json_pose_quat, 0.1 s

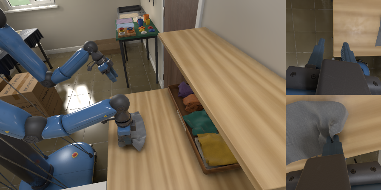R 588 -180 46, 0 -6 -100, -9 -99 6, 3. L 545 227 135, 41 -7 -91, -18 -98 0, 39. Base. Camera 645 -606 668, 6 76 -65, 99 -14 -8
{"right": {"position": [0.588, -0.180, 0.046], "rotation": [0.030, 0.998, -0.046, 0.001], "gripper": 0.003}, "left": {"position": [0.545, 0.227, 0.135], "rotation": [0.018, 0.973, -0.088, 0.215], "gripper": 0.039}, "base": [0.000, 0.000, 0.000]}

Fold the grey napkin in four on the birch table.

{"right": {"position": [0.587, -0.171, 0.057], "rotation": [0.043, 0.998, -0.046, 0.002], "gripper": 0.000}, "left": {"position": [0.545, 0.227, 0.136]}}
